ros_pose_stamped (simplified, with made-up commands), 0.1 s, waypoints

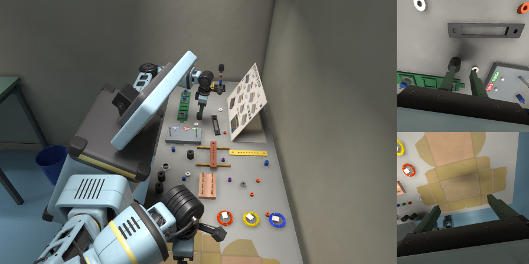R 341 -364 278, 0 0 -100, 0 -100 0, 110. L 354 546 76, -12 2 -99, -10 -100 -1, 34. Base. Camera 388 -695 983, -3 76 -65, 100 4 0
right_pose: {position: {x: 0.3406, y: -0.3640, z: 0.2775}, orientation: {x: 1.000, y: 0.000, z: 0.000, w: 0.000}}
right_gripper: {position: 0.1100}
left_pose: {position: {x: 0.3540, y: 0.5462, z: 0.0764}, orientation: {x: -0.997, y: 0.048, z: 0.060, w: 0.007}}
left_gripper: {position: 0.0341}
base: {forward: 0.0000, left: 0.0000, turn_left: 0.000}

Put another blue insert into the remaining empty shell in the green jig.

right_pose: {position: {x: 0.3406, y: -0.3641, z: 0.2776}, orientation: {x: 1.000, y: 0.000, z: 0.000, w: 0.000}}
left_pose: {position: {x: 0.3909, y: 0.4788, z: 0.0767}, orientation: {x: -0.995, y: 0.048, z: 0.085, w: 0.003}}
base: {forward: -0.0001, left: 0.0002, turn_left: 0.000}
